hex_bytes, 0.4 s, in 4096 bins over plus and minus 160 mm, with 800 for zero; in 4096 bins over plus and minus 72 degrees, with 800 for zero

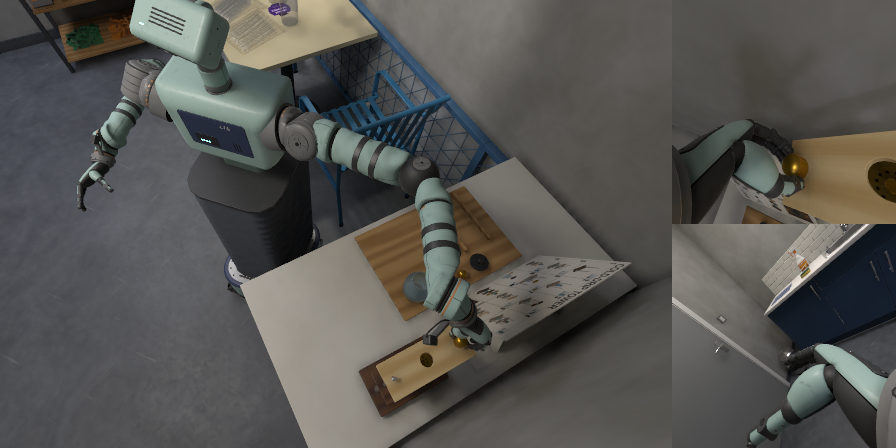R -679 917 573, 49 10 -87, -85 27 -44, 81, tips 13 -10 103, 18 89 104, 3 90 105. L 303 814 157, -2 100 0, -94 -1 35, 29, tips 11 -18 105, 20 -60 106, 5 -60 105. Base. Camera 1115, 2 88 48, 100 -3 0

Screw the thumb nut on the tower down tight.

7FD81A8068008008000008008008008008008008008008008258177ED807802503EEE80C76E7D17FD8577E78008467E7800800800
